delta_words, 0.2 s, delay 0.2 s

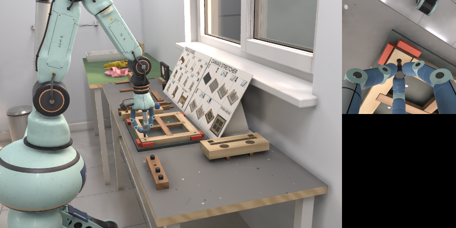R -126 510 1337, 1 100 0, -26 1 97, 9, tips 0 -11 146, 11 7 146, -11 6 146. Base. Camera 585, -1 32 95, 100 5 0

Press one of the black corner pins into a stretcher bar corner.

R down 5 tipaway 0 open 14t500526483i469481473m530483475 B500500500
